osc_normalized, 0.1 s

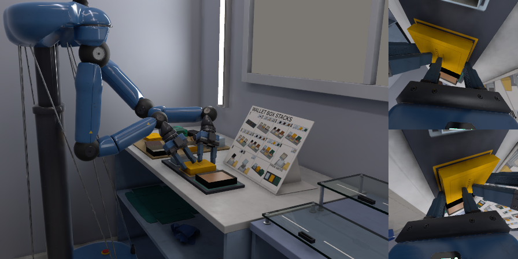R 440 -229 49, 49 -38 -78, 86 36 36, 41. L 524 -209 51, -21 -56 -80, 95 10 -31, 53. Base. Camera 95 -1646 513, 25 95 -21, 97 -25 1

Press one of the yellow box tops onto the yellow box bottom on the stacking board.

[-0.007, -0.003, 0.002, 0.000, 0.000, 0.000, 0.16, 0.008, 0.000, 0.000, 0.000, 0.000, 0.000, -0.08, 0.000, 0.000, 0.000]
